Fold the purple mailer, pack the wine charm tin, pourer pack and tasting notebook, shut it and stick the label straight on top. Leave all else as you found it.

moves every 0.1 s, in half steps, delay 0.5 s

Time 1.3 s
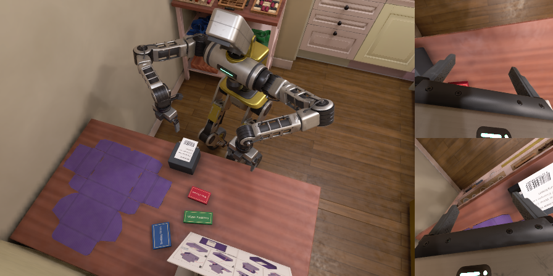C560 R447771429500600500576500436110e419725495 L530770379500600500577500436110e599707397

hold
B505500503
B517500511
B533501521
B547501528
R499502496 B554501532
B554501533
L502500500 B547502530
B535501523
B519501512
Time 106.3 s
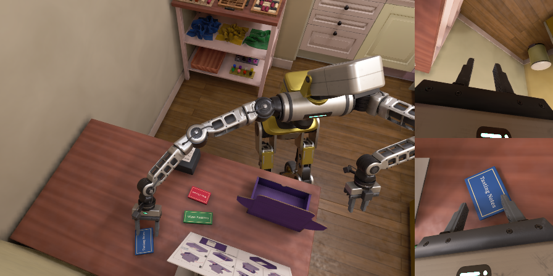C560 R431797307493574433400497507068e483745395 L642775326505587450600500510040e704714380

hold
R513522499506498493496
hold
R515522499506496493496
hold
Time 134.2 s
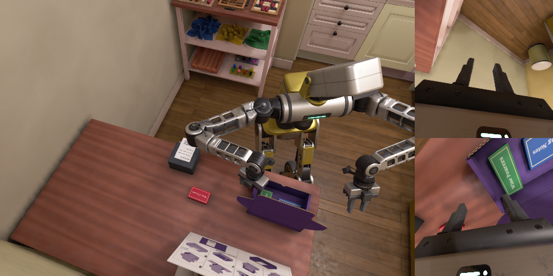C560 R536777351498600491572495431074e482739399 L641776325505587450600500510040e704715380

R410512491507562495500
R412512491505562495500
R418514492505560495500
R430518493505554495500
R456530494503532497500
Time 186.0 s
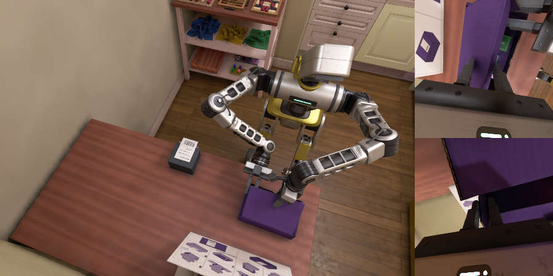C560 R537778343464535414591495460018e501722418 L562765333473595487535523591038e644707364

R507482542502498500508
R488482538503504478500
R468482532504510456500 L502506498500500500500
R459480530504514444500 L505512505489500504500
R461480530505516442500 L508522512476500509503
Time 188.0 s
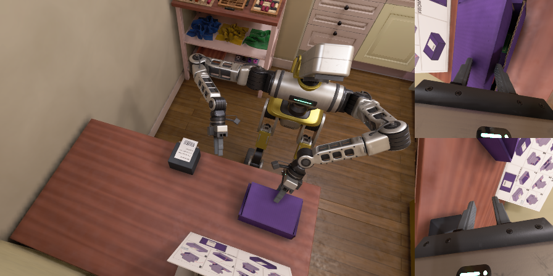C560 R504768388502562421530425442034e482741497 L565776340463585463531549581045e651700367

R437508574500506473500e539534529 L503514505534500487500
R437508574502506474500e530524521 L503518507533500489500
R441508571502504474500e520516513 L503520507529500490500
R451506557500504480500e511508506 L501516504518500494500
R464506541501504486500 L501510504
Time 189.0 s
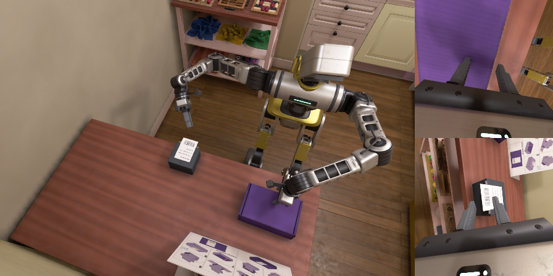C560 R472772426523555420487420442034e504763522 L566780343481598512536495593052e643715361

L502514502511500494500
L502520502
L502520502505500497500
hold
hold
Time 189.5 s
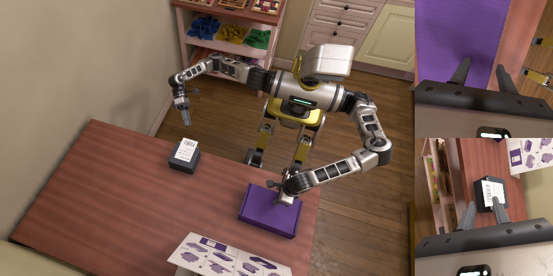C560 R471772428524554420485420442034e505763523 L566780343482598512536495593053e643715361

hold
R501524484494502499500 L503474495502506511476
R504548470486504499500 L506444483501510523500
R508548463486504499500 L512440455500510529500
R509534461490502500500e500520490 L517460432497510530500
R507520459 L521474414497510530500
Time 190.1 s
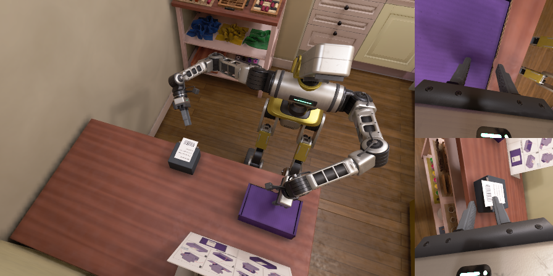C560 R471772428524554420485420442034e504763523 L566782343483597516536491593052e641718360

R507508460498502500500 L521476414498510528500
R507504460 L517480432499508524500
R506504464500500500466 L513488452498506518500
R505500479 L513504470
R502496492 L513514487500502502500
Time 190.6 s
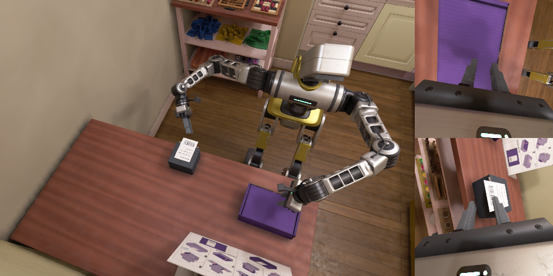C560 R472781420523547415483416449034e506767522 L568772334466593517544499590028e650718359

R500500498 L507512495
R500512500 L500506498
hold
R502512502
R503498505
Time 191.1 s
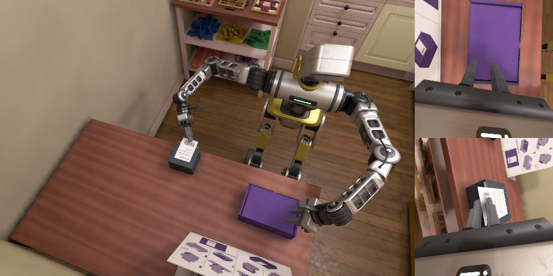C560 R474782411523546414483415450007e501765518 L573768318451585519549509587028e652725357

R504478511
R508456518511500496500e495486503
R509440524515500495500e490478500 L502498502
R506434520520500494500e481470494
R512436513520500492500e476468487
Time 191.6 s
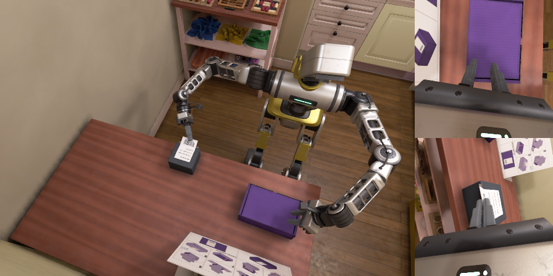C560 R474780411522544413483414452001e501766518 L574770318451585519549509587028e653726357

R535454481513500495500
R559474447505500497500
R569484429
R571486428500502498500
R571486430502502498500
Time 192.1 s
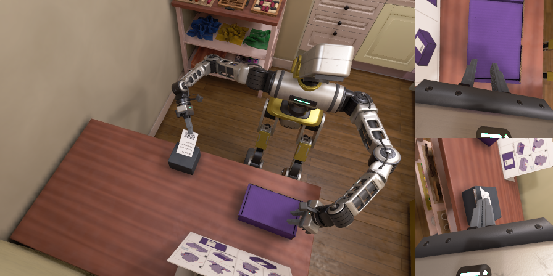C560 R475768415523552418480420444000e499761518 L574770318451585519549509587028e653726357

R571484430e462464449
R571484430500502498500
R571484430500502498500
R573486430501502496500
R571484430
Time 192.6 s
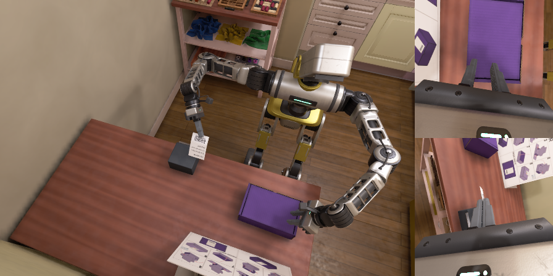C560 R490760402525557421477424438000e491752512 L574770318451585519549509587028e653726357

R571486430500502498500
R571488430502502498500
R571492430e495444401
R571498428e506444397
R569504427
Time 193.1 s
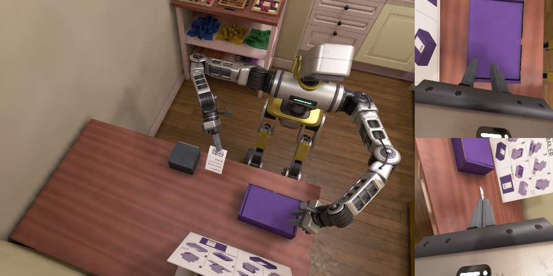C560 R509756383525558422475426437000e481740495 L574770318451585519549509587028e653726357

R571510430500500500500
R571512430
R569512429500500502500
R569510427e542482403
R566510431e548484410
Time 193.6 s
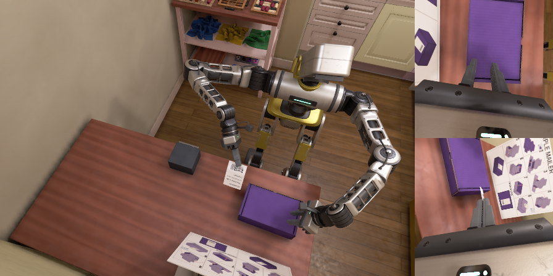C560 R528753363524559423474427437000e478725468 L574770318451585519549509587028e653726357

R555510445500500500500
R538508459
R517502479
hold
hold
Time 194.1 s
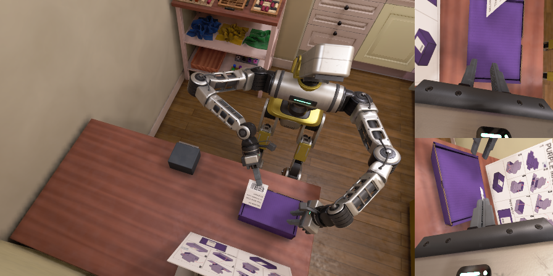C560 R548756344524559423475427436000e487718440 L574770318451585519549509587028e653726357

R500500500
R500504500
R500518500
R502534502
R504540509
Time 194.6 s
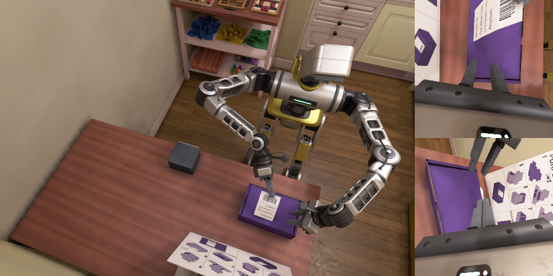C560 R557758335524559423475427436000e494717429 L574770318451585519549509587028e653726357

R507538516
R506536520
R508536520 L495502503500498500500e498494500
R506536518 L470512516504492501500e488496499
R506538518 L440520532510488500500
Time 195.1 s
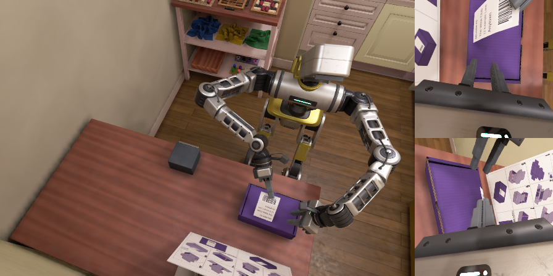C560 R557761335524559423475427436000e493719428 L574770318451585519549509587028e653726357

R505540515e496520499 L426528539512484501500
R504536511 L431528536510484500500
R503522507 L449530528508488500500
R502506502 L466530517504492501500
L484532509502496500500
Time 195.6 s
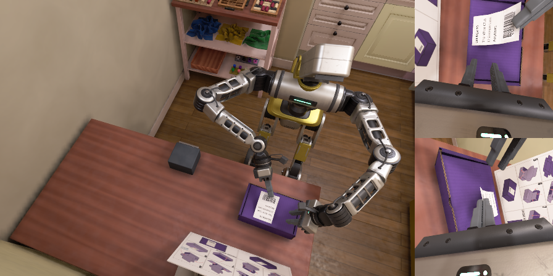C560 R559771340524559423475427436000e492725428 L571771319450585519547508588028e652725357

R500502500500500502514 L497532503
R500500500 L500520500
R500498500500500500500
hold
R500496502
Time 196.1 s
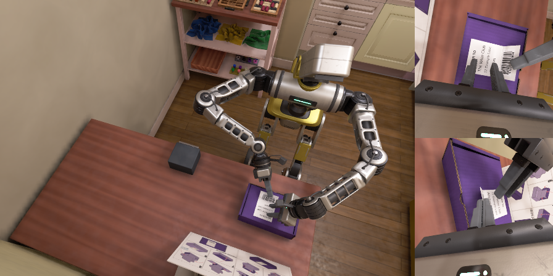C560 R560778342524559423475427436000e491729428 L556778327448583520536501593028e643729358

R497488516
R492480529
R488476536
R486476538500500500526 L502510500
R468474544 L503496503
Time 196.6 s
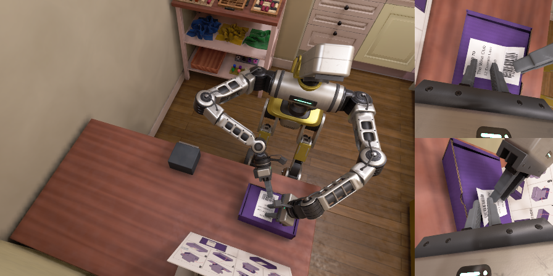C560 R560778342524559423476427436014e491729428 L555781328447583520536501593028e643731357

R447472554e466482581 L504482509
R436472560 L509480524
R438472558 L516490538
R449478546 L516506538
R464484533502500500500 L512512529
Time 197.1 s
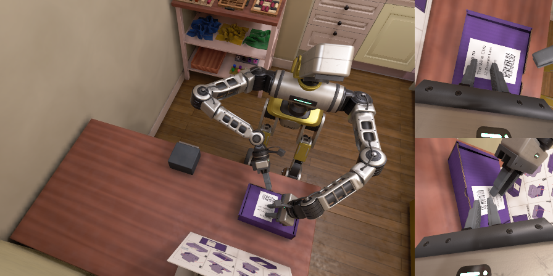C560 R558773350524559423476427437016e487727434 L555781328447583519536501593028e644730357

R482492518 L507520516
L503522505
L500516500
L502506500500500498512
R498502498 L511476498495500497500
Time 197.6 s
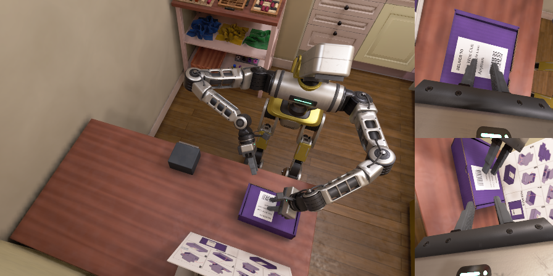C560 R543766365524559423476426437040e479725458 L558779334448583520536500593028e650727357

L524444495489500495500e519454508
L547436490487500495500e540446513
L574456488485500493500
L588468482485500495500
L588470482487500495500
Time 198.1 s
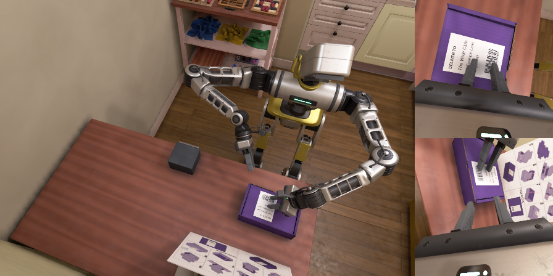C560 R540765367524559423476427436040e479726462 L559782337447583520536501593029e652728357

L585470484487500495500
L583472485487500495500
L570476487489500495500
L551484491493500496500
L524492495
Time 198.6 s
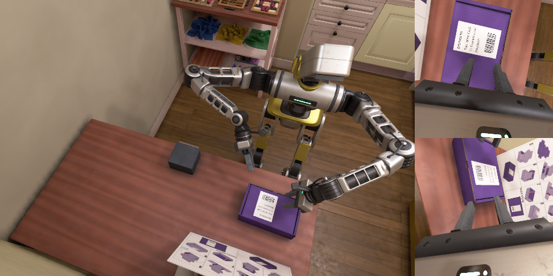C560 R540765367524559423476427436040e479726462 L574769334451587509536511593040e665717360

L507498497
hold
hold
hold
hold
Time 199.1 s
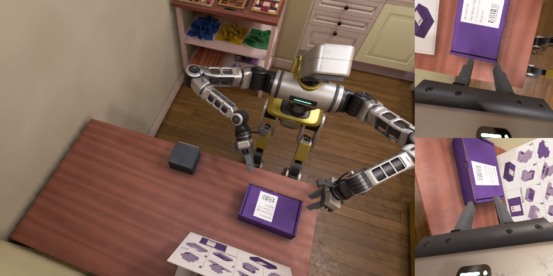C560 R540765367524559423476427436040e479726462 L593763330454589499536519591040e682714365

hold
hold
hold
hold
hold
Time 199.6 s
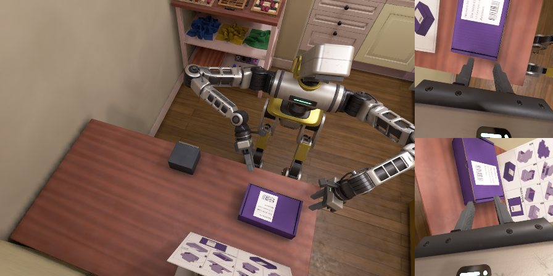C560 R540765367524559423476427436040e479726462 L594762330455589499536519591040e682714365

hold
hold
hold
hold
hold
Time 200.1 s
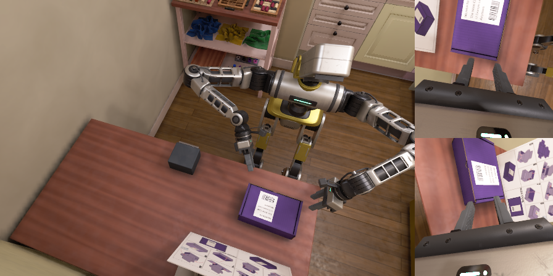C560 R540765367524559423476427436040e479726462 L594762330455589499536519591040e682714365

done
